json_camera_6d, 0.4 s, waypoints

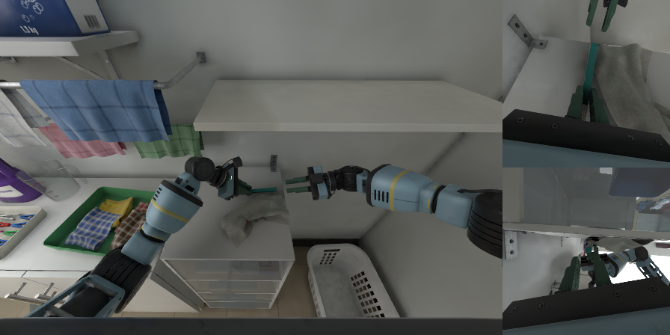R 141 69 618, -96 15 25, 1 86 -51, 23. L -12 85 623, 67 40 62, 5 82 -58, 13. Base. Head 0 43. Camera 1397, 0 -73 -68
{"right": {"position": [0.141, 0.069, 0.618], "rotation": [0.291, 0.485, 0.825, 0.007, 0.861, -0.509], "gripper": 0.023}, "left": {"position": [-0.012, 0.085, 0.623], "rotation": [0.738, -0.419, -0.529, 0.050, 0.816, -0.576], "gripper": 0.013}, "base": [0.000, 0.000, 0.000], "head": [0.000, 0.749]}

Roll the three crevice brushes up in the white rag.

{"right": {"position": [0.168, 0.068, 0.614], "rotation": [0.235, 0.367, 0.900, 0.055, 0.920, -0.389], "gripper": 0.023}, "left": {"position": [-0.041, 0.076, 0.609], "rotation": [0.709, -0.583, -0.397, 0.231, 0.724, -0.650], "gripper": 0.000}, "base": [0.000, 0.000, 0.000], "head": [-0.002, 0.748]}
